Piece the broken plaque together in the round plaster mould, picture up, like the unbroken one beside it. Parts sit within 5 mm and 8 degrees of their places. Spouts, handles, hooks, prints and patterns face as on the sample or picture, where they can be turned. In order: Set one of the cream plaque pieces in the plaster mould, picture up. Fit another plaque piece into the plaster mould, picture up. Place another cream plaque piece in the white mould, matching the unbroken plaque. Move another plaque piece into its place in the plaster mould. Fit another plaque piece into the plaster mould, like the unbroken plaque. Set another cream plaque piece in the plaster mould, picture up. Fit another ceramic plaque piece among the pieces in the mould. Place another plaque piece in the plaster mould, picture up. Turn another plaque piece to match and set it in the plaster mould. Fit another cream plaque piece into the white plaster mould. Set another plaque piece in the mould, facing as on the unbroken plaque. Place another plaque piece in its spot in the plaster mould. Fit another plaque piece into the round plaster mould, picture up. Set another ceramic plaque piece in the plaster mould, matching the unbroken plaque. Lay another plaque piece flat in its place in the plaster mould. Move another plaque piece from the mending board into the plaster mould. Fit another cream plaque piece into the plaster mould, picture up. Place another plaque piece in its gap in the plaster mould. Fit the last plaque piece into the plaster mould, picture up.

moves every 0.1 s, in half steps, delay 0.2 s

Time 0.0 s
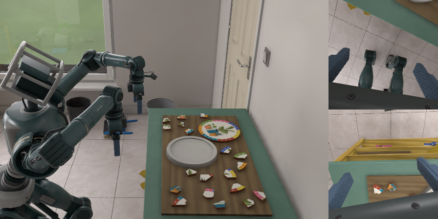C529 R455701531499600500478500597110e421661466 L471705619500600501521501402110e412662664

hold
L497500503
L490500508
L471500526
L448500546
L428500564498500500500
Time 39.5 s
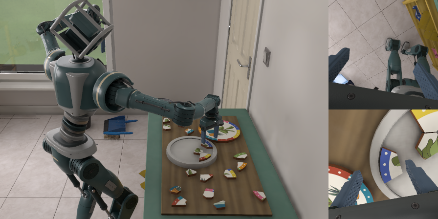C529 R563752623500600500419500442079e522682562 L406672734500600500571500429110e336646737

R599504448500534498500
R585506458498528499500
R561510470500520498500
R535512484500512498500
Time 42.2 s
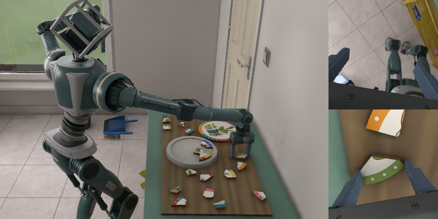C529 R596764607500600500402500478070e526691588 L406672734500600500571500429110e336646737

R494454501
R485442506
R462456515
R437478523500498500500e492476428
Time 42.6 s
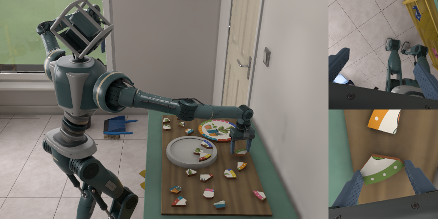C529 R596756608500600500402500478070e527688584 L406672734500600500571500429110e336646737

R415494530500496500500
R397498536502494501500
R386500541502494501500
R385500543500494502500
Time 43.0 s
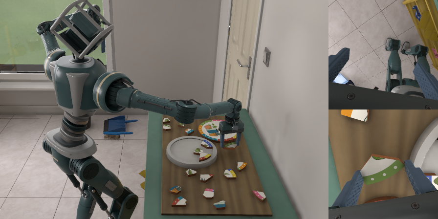C529 R581752613501600499403500476070e524682568 L406672734500600500571500429110e336646737

R385500543500494502500
R385500543500494502500
R385500543500496502500
R387502543500496502500
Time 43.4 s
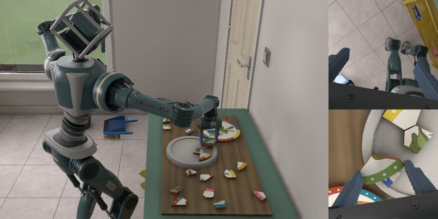C529 R555752622500600499404500472070e520681558 L406672734500600500571500429110e336646737

R394504539500494502500
R403504535500494502500e507500515
R430508524
R460510515
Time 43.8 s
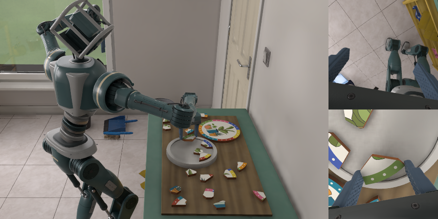C529 R531752630500600499405500468070e520681557 L406672734500600500571500429110e336646737

R485510506
hold
R499500502502498500500
hold
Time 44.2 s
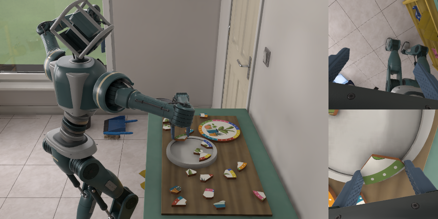C529 R523754633500600499405499467070e521682560 L406672734500600500571500429110e336646737

R500500500500500500500
R501504498
R500508498
R500508498
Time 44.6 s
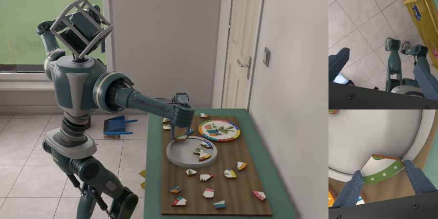C529 R523754633500600500406500467070e521682560 L406672734500600500571500429110e336646737

R500508500
R500508500
R500510500
R500510500
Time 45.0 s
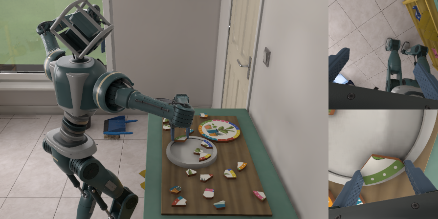C529 R523756633500600500406500467070e521682560 L406672734500600500571500429110e336646737

R500508500
R500508500
R500510500
hold
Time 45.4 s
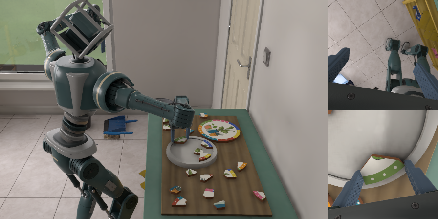C529 R523758633500600500406500467070e521683560 L406672734500600500571500429110e336646737

hold
R500502500500500500510
R500502500500500500505
hold
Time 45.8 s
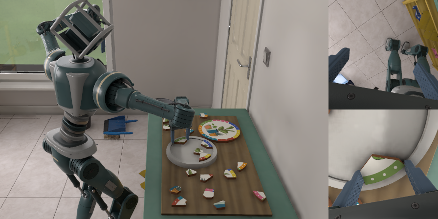C529 R523759633500600500406499467070e521683560 L406672734500600500571500429110e336646737

hold
hold
R500492500
R500480500500500500487
R502472508500496500500
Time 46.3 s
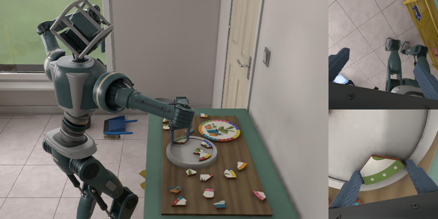C529 R523759633499600500406499467075e521684561 L406672734500600500571500429110e336646737

R502470518500492500500
R505476546500480500500
R511490582500462500500
R513500610500448500490
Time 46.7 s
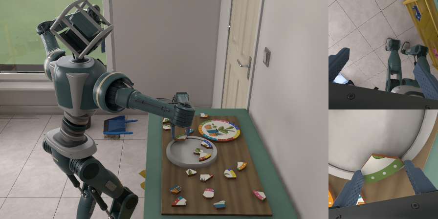C529 R524753636500600500407500462070e522683561 L406672734500600500571500429110e336646737

R514500624500442500500
R516498630500440500500
R516500632501440498500e501502627
R515500634501438498500
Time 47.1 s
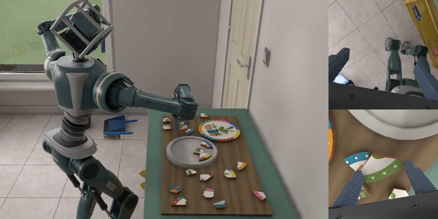C529 R526753660499600499430498429070e527686583 L406672734500600500571500429110e336646737

R516500632502438500500
R514502622502442500500
R515506607501448498500
R512510579501462498500
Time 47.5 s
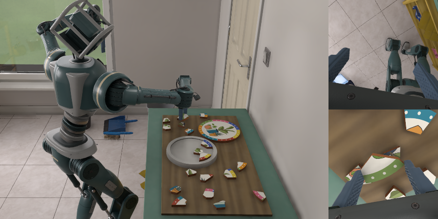C529 R530753689499600499469499405070e524687612 L406672734500600500571500429110e336646737

R506512546500478498500
R504510518
R503506505502498500500
hold
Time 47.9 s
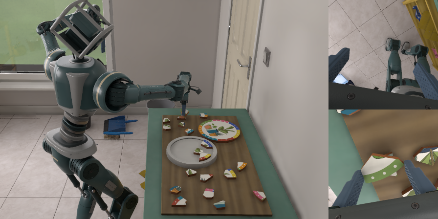C529 R531755704499600499493499400070e516688631 L406672734500600500571500429110e336646737

hold
R498490499500498498540
R498476499499492494500
R496448499500480484500
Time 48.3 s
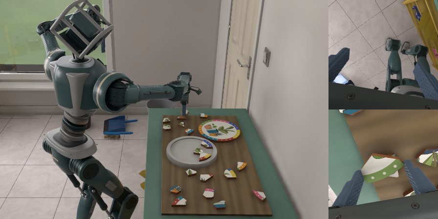C529 R531755704500600500494500400070e515688632 L406672734500600500571500429110e336646737

R491422498500468475500
R489408498502464473500
R489412498504464474500
R491440498502476483500
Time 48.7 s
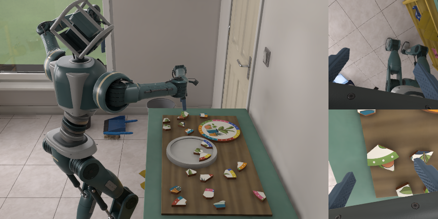C529 R530742704514599502512500401105e518682629 L406672734500600500571500429110e336646737

R496468499502488491500
R500490500
R500496500500498500500
hold
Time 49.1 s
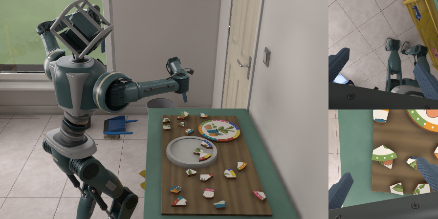C529 R529730703525597507528500404110e521674625 L406672734500600500571500429110e336646737

hold
R504494499500504500500
R509482496500510500500
R518452488500520500500
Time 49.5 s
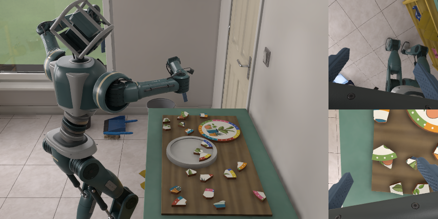C529 R529730703524597507528500404110e521674625 L406672734500600500571500429110e336646737

R528428481500532500500
R532418478500536500500
R532422480500536500500
R522446487500526500500
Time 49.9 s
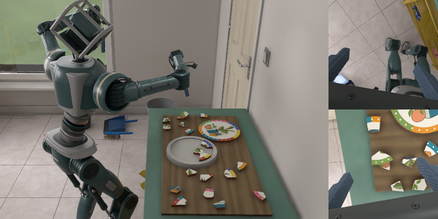C529 R533718700525597502510500400110e521670624 L406672734500600500571500429110e336646737

R511472493500512500500
R505488497500504500500
hold
hold
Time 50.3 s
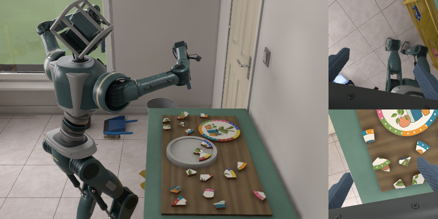C529 R537708698525597499494500400110e520664624 L406672734500600500571500429110e336646737

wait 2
R505496495499504502500
R517488484499510506500
R540468460503522514500
R564452438505532523500
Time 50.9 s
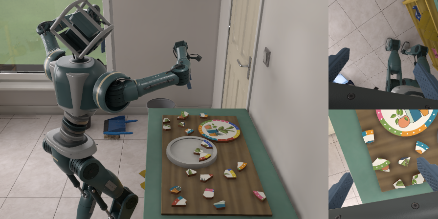C529 R538707697524597498493499400110e520664624 L406672734500600500571500429110e336646737

R572446430506536527500
R567448433506534525500
R546464452506524517500
R525480476504514509500
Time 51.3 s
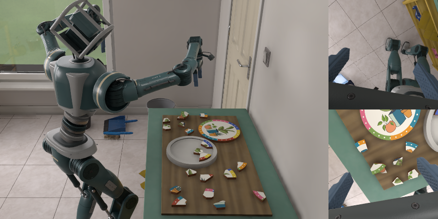C529 R550698686509600497472500404110e523661618 L406672734500600500571500429110e336646737

R510494490
R502498500
hold
hold
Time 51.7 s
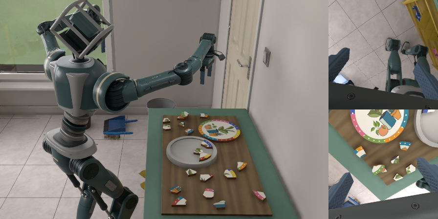C529 R557693679499600500460500408110e523659615 L406672734500600500571500429110e336646737

R495504503500498500460
R488510509500492500460
R472524523501482504460
R455542537501472506460
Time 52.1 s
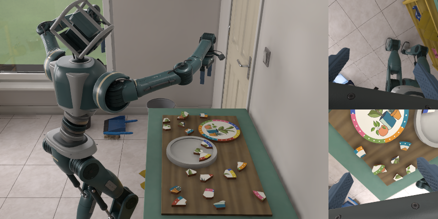C529 R556693679499600500461500408107e523659615 L406672734500600500571500429110e336646737

R441568546502466508500
R434592550502462508500
R434614552502460508500
R434628552500460508500
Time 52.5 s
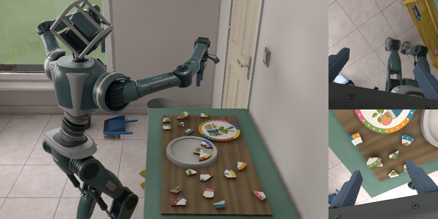C529 R547702686496600500479499402071e523664618 L406672734500600500571500429110e336646737

R432634553500460510500
R434632552500460510500
R434620552500460508500
R436600550497462507500
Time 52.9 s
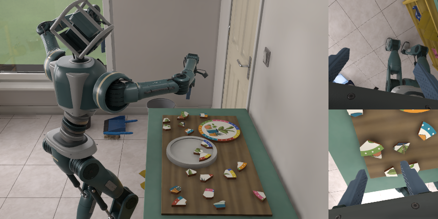C529 R532729698489599498509499400058e520677626 L406672734500600500571500429110e336646737

R439576547497464507500
R450550540499468506500
R465528527499478504500
R483512514500490500500
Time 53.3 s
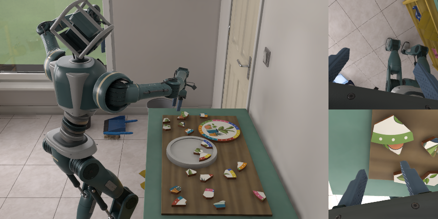C529 R518752709484598493538499407058e509688641 L406672734500600500571500429110e336646737

R495504505
R500500500500500500500
hold
hold
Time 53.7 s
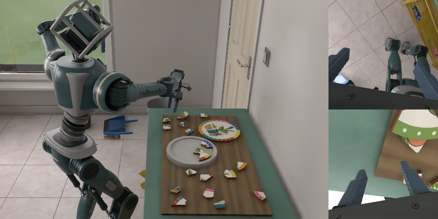C529 R513756713483598491548500412058e503690646 L406672734500600500571500429110e336646737

hold
R500498500
R500490500
R500480500
R500472500503500495500
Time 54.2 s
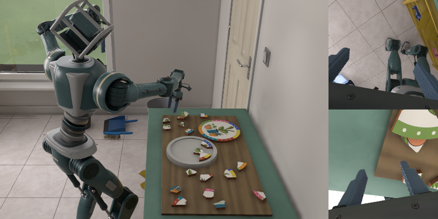C529 R513756713483598491548500412058e503690646 L406672734500600500571500429110e336646737

R500472502506500490500
R502482501511500477500
R500494502518500463500
R500500500524500460500
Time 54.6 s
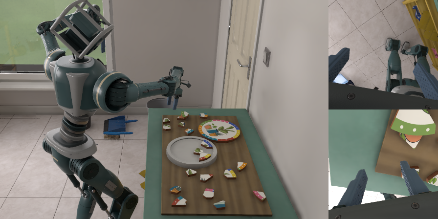C529 R513751713487599493548500412058e506687644 L406672734500600500571500429110e336646737

R498500500524498462500
R498498500516498472500
R498500500507500486500
R498500500503500495500
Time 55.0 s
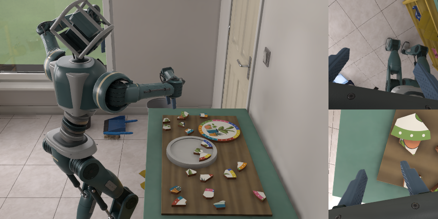C529 R513750713516598509548500412058e514685634 L406672734500600500571500429110e336646737

hold
R500500500
hold
R500500500500500500540
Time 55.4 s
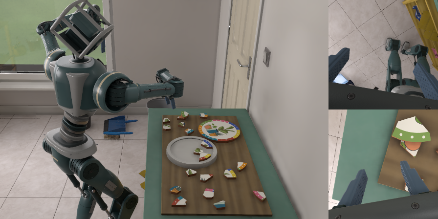C529 R513750713522597512548500412058e515685633 L406672734500600500571500429110e336646737

R500494498500496500540
R501482498500492500540
R505458497500480500540
R507438494500468500534
R508428490500464500500
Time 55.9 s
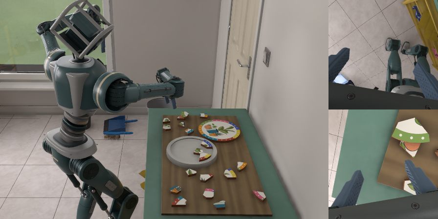C529 R513748713522597513550500414076e516684633 L406672734500600500571500429110e336646737

R508432492500466500500
R505452495498476500500
R501476498498488500500
R500490500500494500500
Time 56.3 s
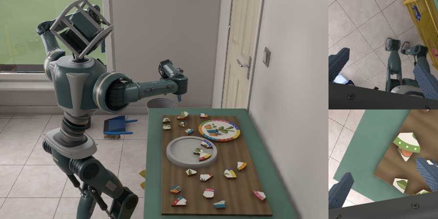C529 R515733711518597519571500429110e519677627 L406672734500600500571500429110e336646737

hold
hold
R500494502500498500500
R499480506500492500500
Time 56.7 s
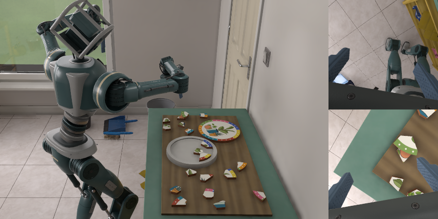C529 R515730711517597519575500434110e520675626 L406672734500600500571500429110e336646737

R497454515500480500500
R495430524500468500500
R494416528500464500500
R496420526500466500500
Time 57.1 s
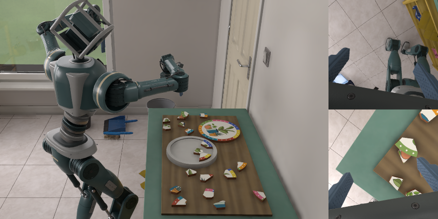C529 R515725712515597520580500440110e520673627 L406672734500600500571500429110e336646737

R496446519500476500500
R498472511500486500500
R501488504500494500500
hold
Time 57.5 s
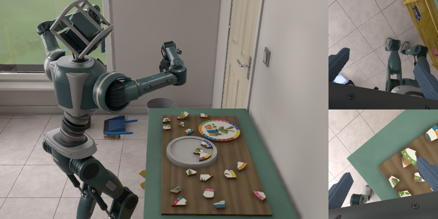C529 R514709718510597524592500461110e517666631 L406672734500600500571500429110e336646737

hold
hold
R496498493502500500500
R494494481507500496500
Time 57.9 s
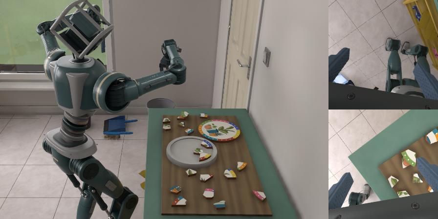C529 R514707718509597524593500463110e517665631 L406672734500600500571500429110e336646737

R490482457517500494500
R484468432526500490500
R478456413534500488500e540490380
R474450403538500487500
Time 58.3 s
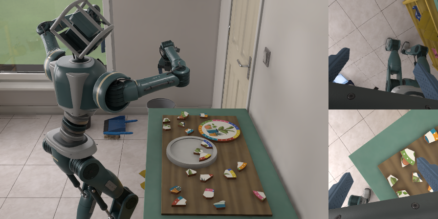C529 R512705711513594533593500464110e521665624 L406673734500600500571500429110e336646737

R475454407536500488500
R478464421530500489500
R486478450519500492500
R492490473509500496500
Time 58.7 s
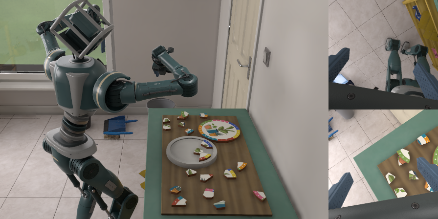C529 R507695691522579557593501463110e528665596 L406672734500600500571500429110e336646737

hold
R501500498
hold
hold
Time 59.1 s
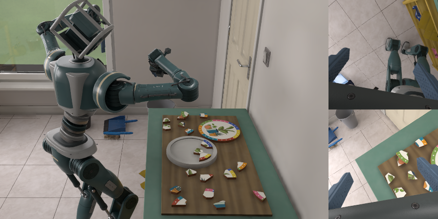C529 R505693686524574562593500463110e528665587 L406672734500600500571500429110e336646737

R503502503498504500475
R508508506495510503500
R519522512487526507500
R529540518480540511500
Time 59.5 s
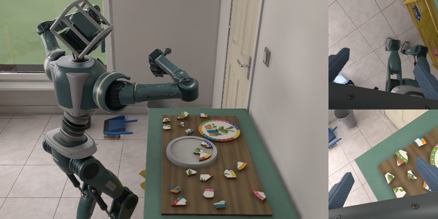C529 R506693686525575561592500461101e528665588 L406672734500600500571500429110e336646737

R536566524477550516500e495500575
R541588525476556520500
R543608525478558521500
R541624525481558525500
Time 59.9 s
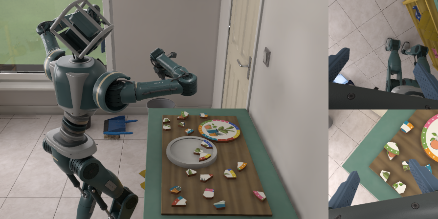C529 R513704690533586539575501434085e527665600 L406672734500600500571500429110e336646737

R541632527484558526500
R543628525486558528500
R543616525491558531500
R541598525495558532500
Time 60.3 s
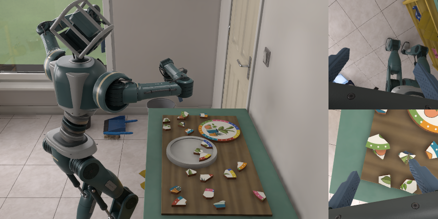C529 R522731696526596511539500408085e525675615 L406672734500600500571500429110e336646737

R536572524499554529500
R534548521502546524500
R524526515502530516500
R512512507502514508500
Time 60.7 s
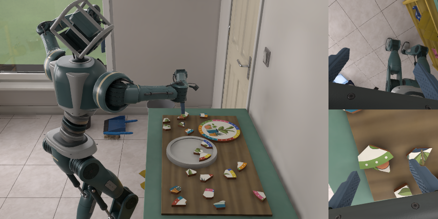C529 R530751702505600499497500400085e518687627 L406672734500600500571500429110e336646737

R505504503502506501500
hold
hold
hold
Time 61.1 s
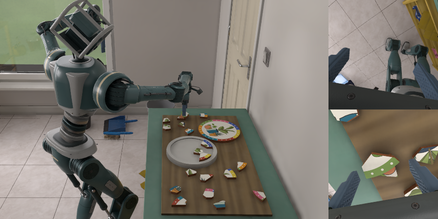C529 R533754703499600500486500401085e516689630 L406672734500600500571500429110e336646737

R501508506498500499497
R502518510496500499494
R499524506496500499500
R500524500
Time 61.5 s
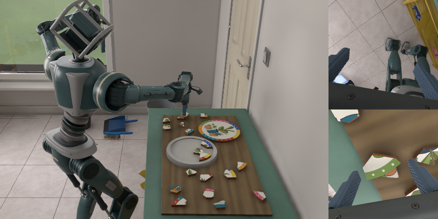C529 R533755704500600499486499401079e515689631 L406672734500600500571500429110e336646737

R502520500
R500514500
hold
R500502500500500500497
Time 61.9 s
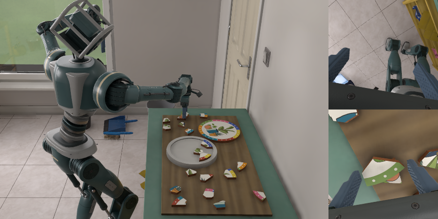C529 R533760704500600498486498401079e513691634 L406672734500600500571500429110e336646737

hold
R500500500500500500488
hold
hold
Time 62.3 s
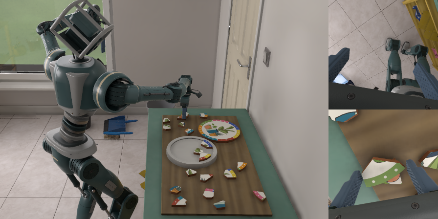C529 R533760704500600498486498401072e513692634 L406672734500600500571500429110e336646737

hold
R500500500500500500492
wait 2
R500486500
R500472500
R500458500
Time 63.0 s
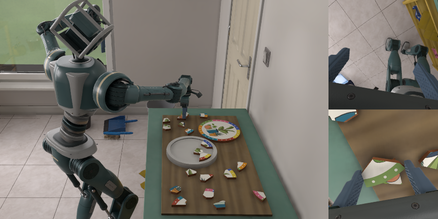C529 R533760704500600498486498401070e513692634 L406672734500600500571500429110e336646737

R498452500
R500464502502500501500
R500486500504500501500
hold
